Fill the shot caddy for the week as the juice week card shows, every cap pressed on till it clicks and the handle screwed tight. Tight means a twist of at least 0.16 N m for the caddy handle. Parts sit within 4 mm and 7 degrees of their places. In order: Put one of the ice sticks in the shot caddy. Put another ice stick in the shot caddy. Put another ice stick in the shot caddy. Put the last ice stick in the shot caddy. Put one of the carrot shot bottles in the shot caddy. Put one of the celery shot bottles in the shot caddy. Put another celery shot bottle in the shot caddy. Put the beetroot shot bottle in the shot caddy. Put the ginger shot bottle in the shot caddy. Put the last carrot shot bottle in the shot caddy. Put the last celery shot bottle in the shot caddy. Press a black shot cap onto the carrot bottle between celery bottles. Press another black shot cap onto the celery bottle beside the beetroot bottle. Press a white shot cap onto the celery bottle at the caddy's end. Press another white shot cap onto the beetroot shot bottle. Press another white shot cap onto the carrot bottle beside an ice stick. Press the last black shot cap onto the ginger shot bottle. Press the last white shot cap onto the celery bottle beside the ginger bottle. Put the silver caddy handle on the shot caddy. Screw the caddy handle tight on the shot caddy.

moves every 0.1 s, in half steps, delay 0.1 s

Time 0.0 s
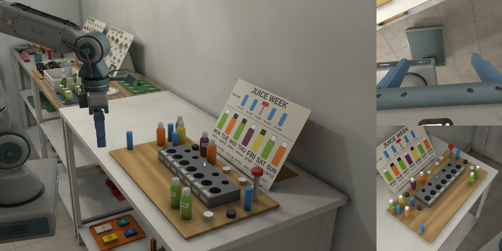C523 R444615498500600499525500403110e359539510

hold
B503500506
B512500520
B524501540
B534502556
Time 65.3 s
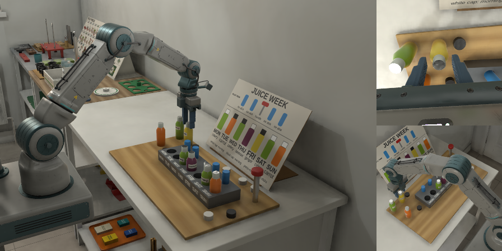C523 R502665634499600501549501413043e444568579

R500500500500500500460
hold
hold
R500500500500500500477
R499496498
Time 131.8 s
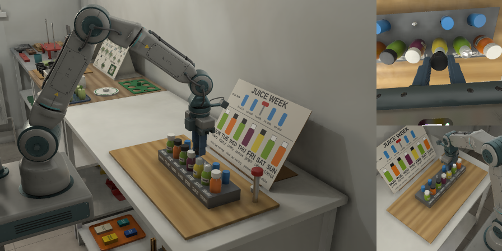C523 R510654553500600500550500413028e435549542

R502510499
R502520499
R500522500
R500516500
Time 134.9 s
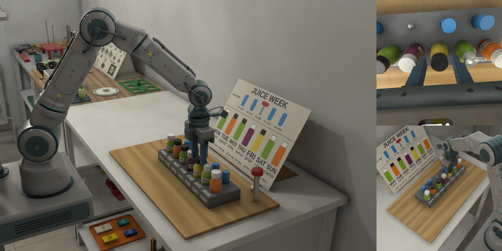C523 R510662553501600501549500413044e439551542

R508470499
R526460495500498500500
R553466490500492500500
R578484488501484502500
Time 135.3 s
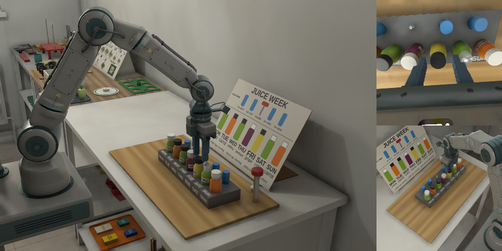C523 R513657553501600501550500413044e438551542

R592504486500474500500
R594518486500468500500
R590526485498464501500
R590532485499466498500
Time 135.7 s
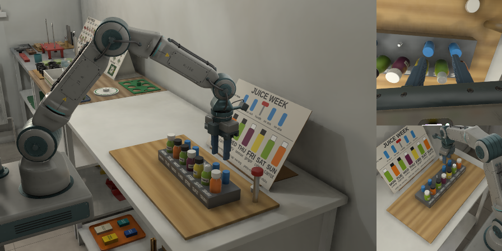C523 R532658549500600501566501425044e455562540

R592540486499468498500
R588550486499474498500
R580560489500482500500
R558560493499490498500
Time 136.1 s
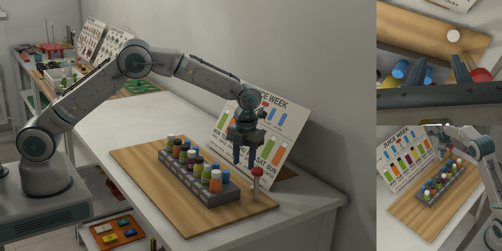C523 R550667546500600501580501440044e469580538

R531554495499496498500
R510536498
R504516498
hold
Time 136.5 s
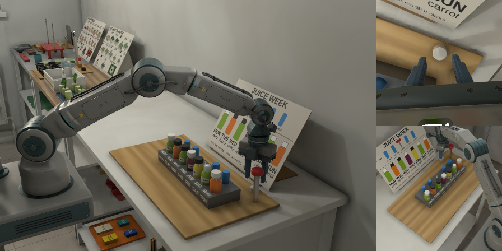C523 R556676545500600501582500442044e474587538

R500500500
hold
R500504500500500500503
R501514497
R501526497
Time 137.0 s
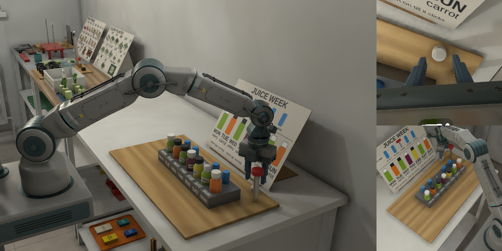C523 R556677545500600501582500442047e474587538

R499534498
R500534500
R500528500
R500518500
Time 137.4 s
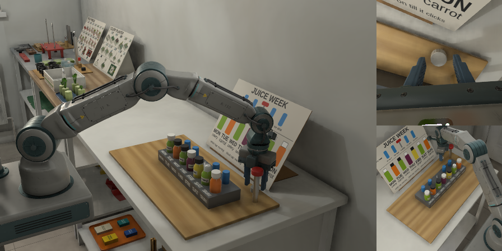C523 R556683545500600501582500442047e475589538

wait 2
R500500500
hold
R500500500500500500460
R500500500500500500460
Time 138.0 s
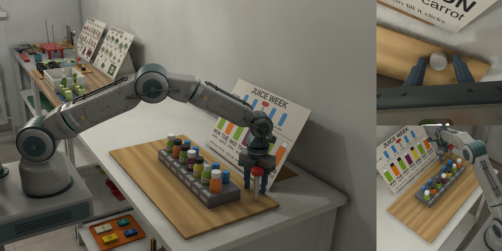C523 R556685545500600501582500442047e476590538

R500500500500500500464
hold
R500488500
R498464501
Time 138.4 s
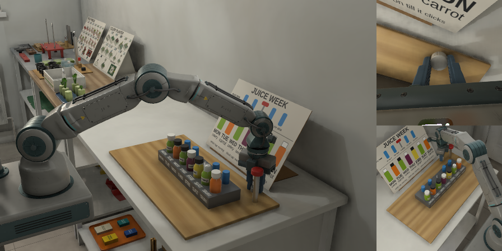C523 R556684545500600501582500442028e475590538

R493436499
R482414499
R468408496
R450410495
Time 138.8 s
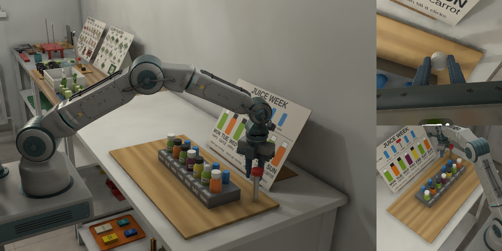C523 R553669545501600500582500442028e470580537

R434422494501500502500
R421432493
R409446491
R402458490
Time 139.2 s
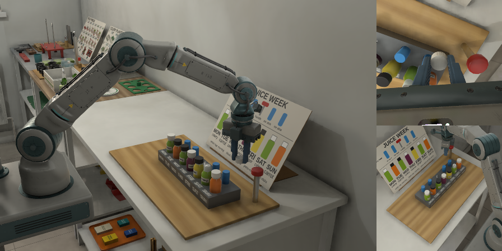C523 R538654543500600501582500442028e455563536

R400472491
R405488491
R423504494
R453520496
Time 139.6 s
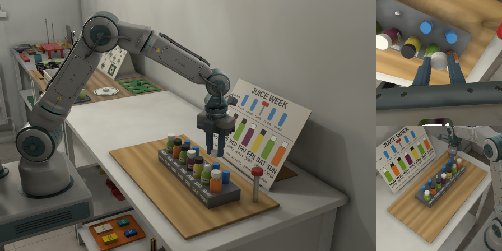C523 R519651542500600500582500443028e440551535

R480522498
R495514498
hold
hold
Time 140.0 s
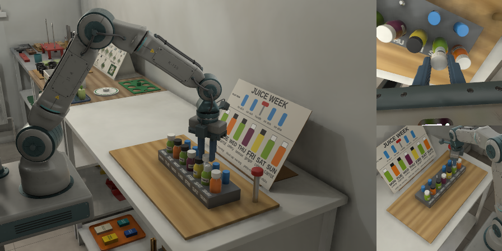C523 R516654541500600500582500443028e440551535

hold
R502510499
R501520497
R501522497
R502516499
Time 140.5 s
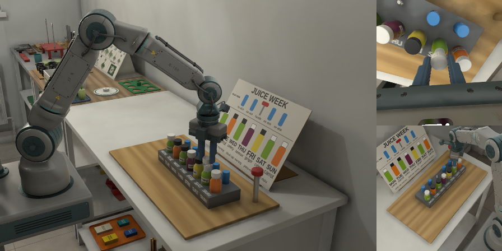C523 R516657541500600500582501443028e441552535

R500512500
R500512500
R500512500
R500514500
